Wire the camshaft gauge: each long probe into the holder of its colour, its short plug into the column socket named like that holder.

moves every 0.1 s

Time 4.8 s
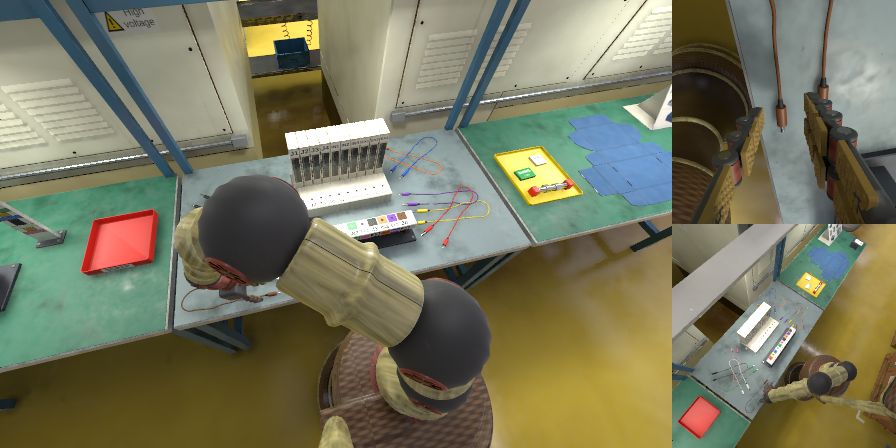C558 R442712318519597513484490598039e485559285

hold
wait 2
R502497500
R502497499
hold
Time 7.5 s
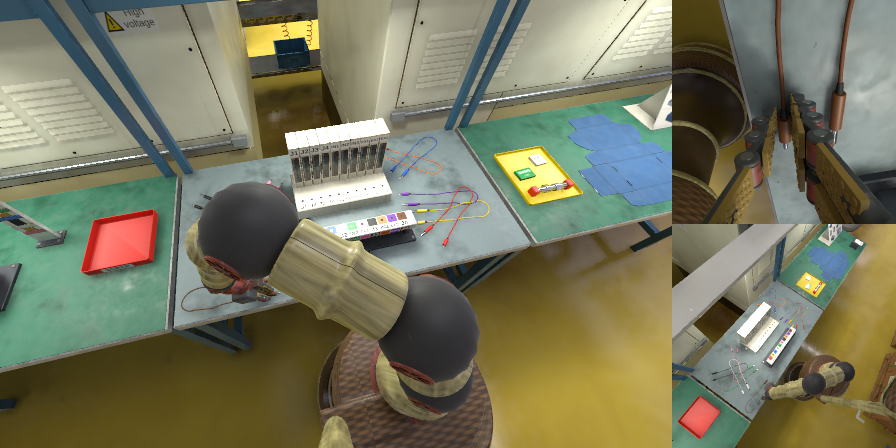C558 R446724319518598513483490598013e481565288

hold
hold
hold
hold
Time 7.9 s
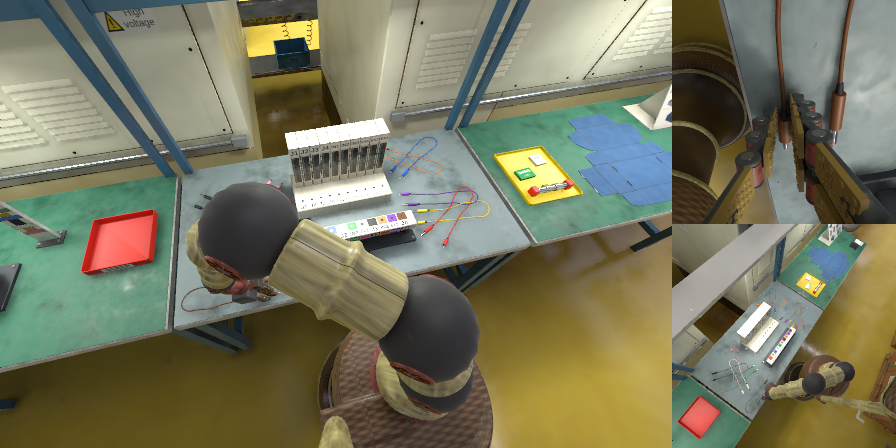C558 R446724319518598513483490598012e481565288

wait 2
R501495500
R501490500
R501481499
R502474500499500501500
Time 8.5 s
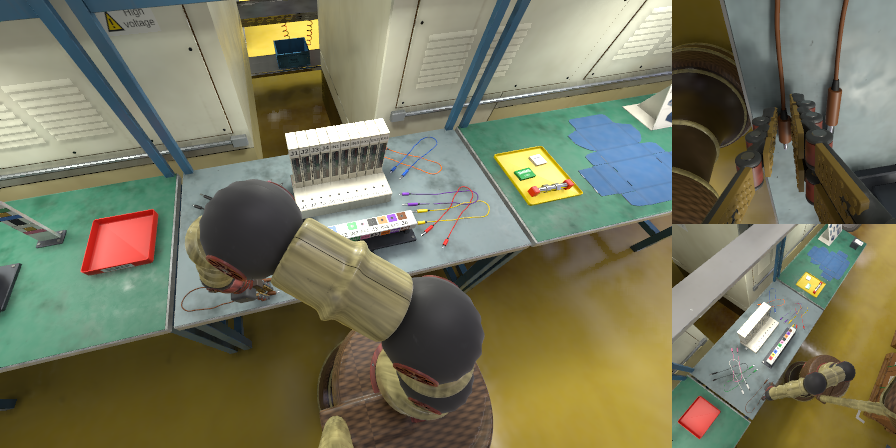C558 R446721319518598513484490598012e483563288

R501465508497500506500
R500460519495500511500
R502456533494501515500
R504455543494502516500
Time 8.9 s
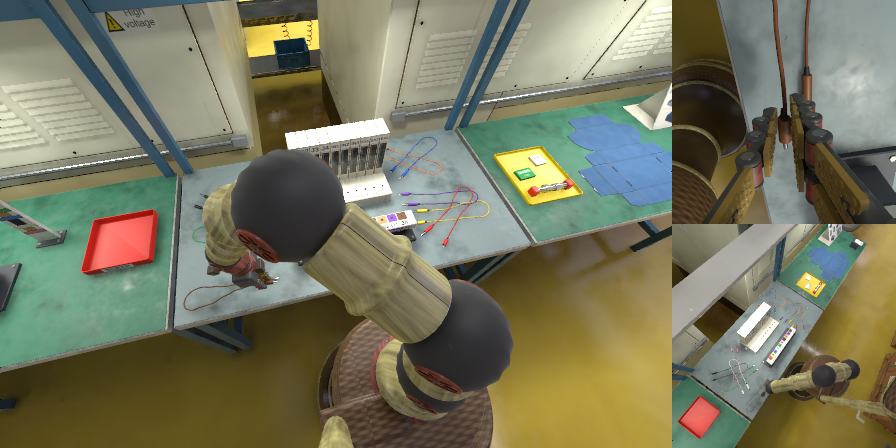C558 R446706326505600507485494599012e496552290

R508457550494503517500
R512461553495503518500
R518467555496504518500
R522472556496504519500
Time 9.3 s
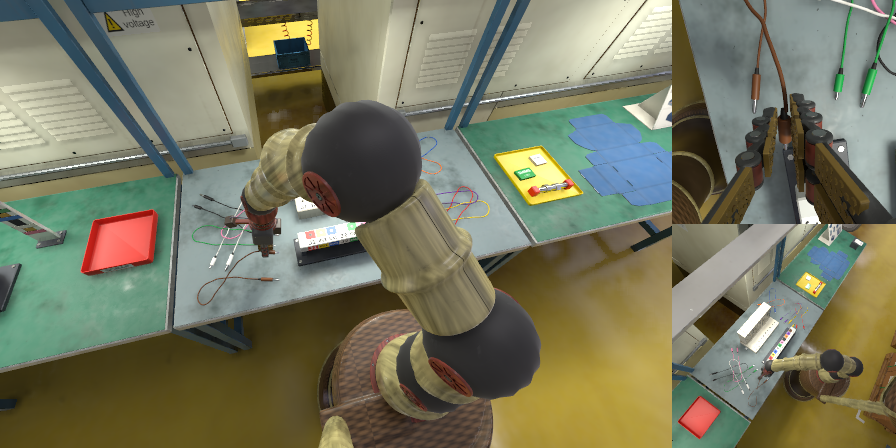C558 R450691347480598499491499600012e512545295

R528478556497503519500
R532483555498503520500
R536489554499503521500
R538494553499503522500
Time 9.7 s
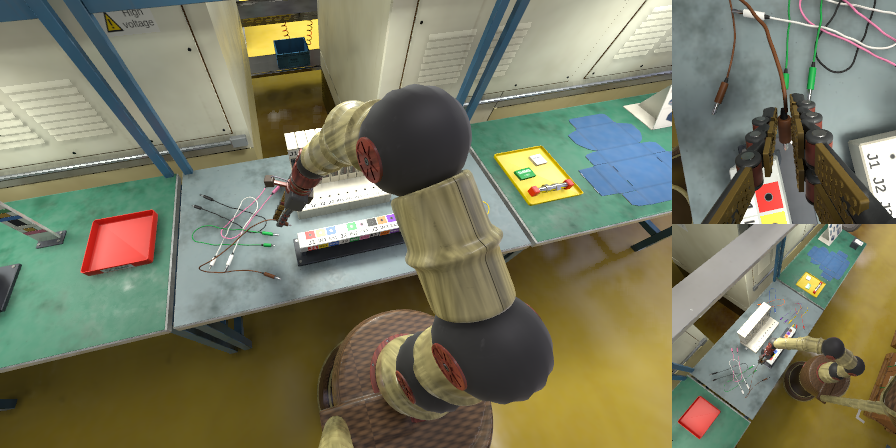C558 R461684369453588497495501600012e525548305

R541499552499502522500
R543504550500502522500
R544508547501502523500
R545512545501503524500
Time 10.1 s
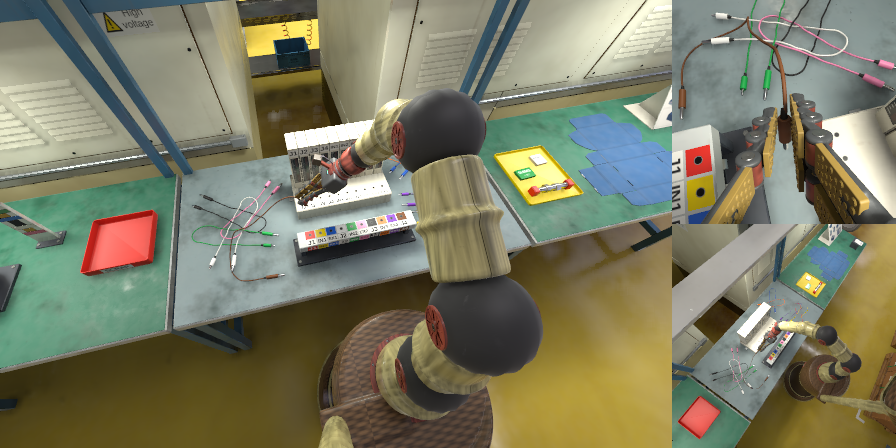C558 R478685390428569497498501600012e538560321

R546517543501503524500
R545521540501503525500
R540524534501503526500
R533525527501504526500
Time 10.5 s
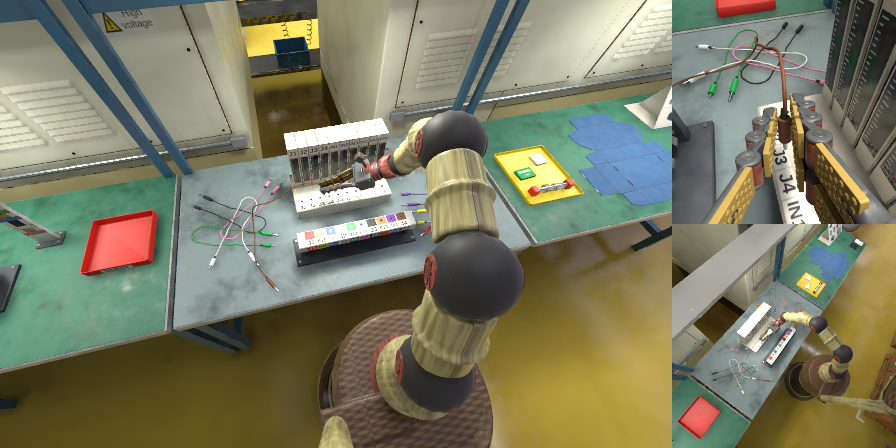C559 R495693407409541501501500600012e553584340

R520522516500504521500
R509517507500504515500
R500508500500502507500
hold
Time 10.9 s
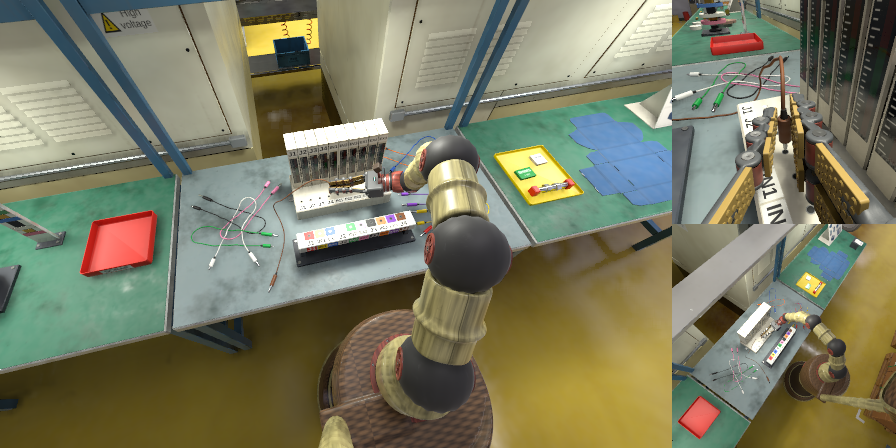C559 R501700411402519506506501600012e560602347

hold
hold
R499500499500500500500
hold
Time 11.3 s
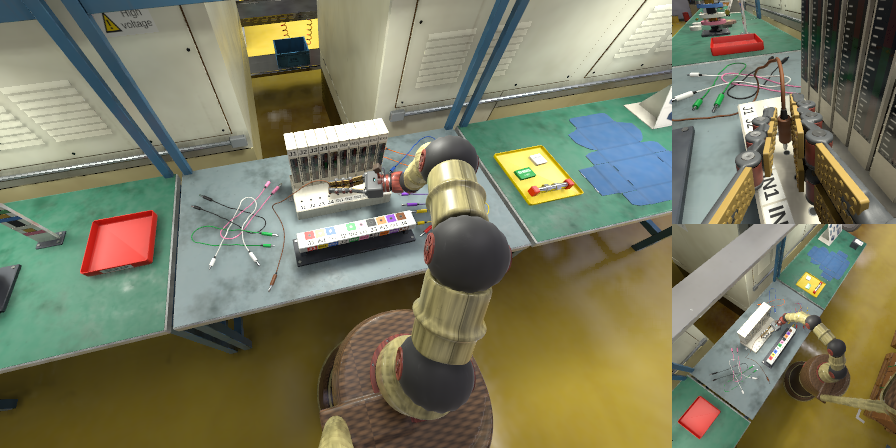C559 R501700412402519506506501600012e560602347

R499500499
R499501499
R498503499501500501500
R498504499
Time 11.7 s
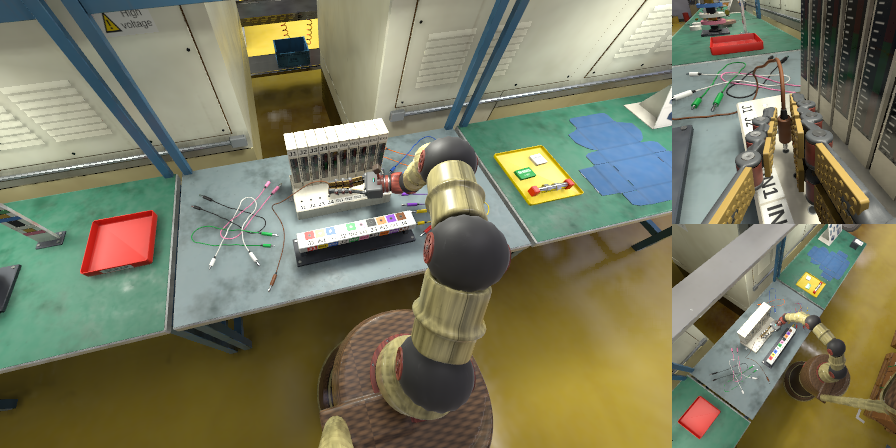C559 R501701412402518506506500600012e560603348

R497503499
hold
R498500499
R499502499
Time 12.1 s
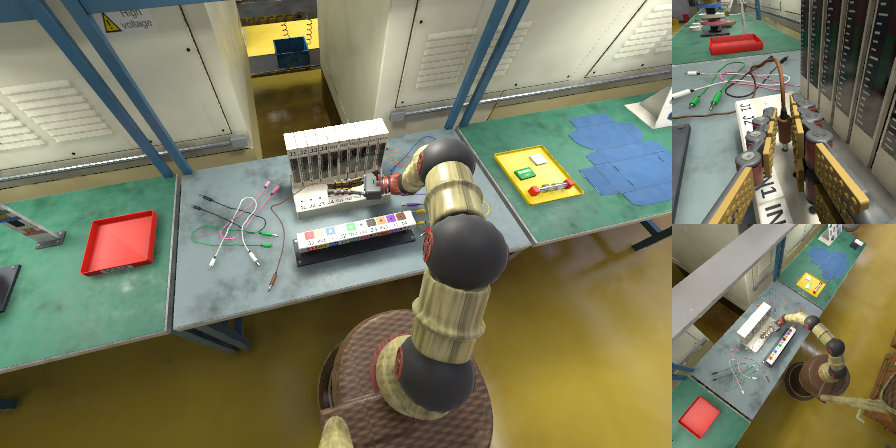C559 R500703412402518506506500600012e560604348

R499503499
hold
hold
hold
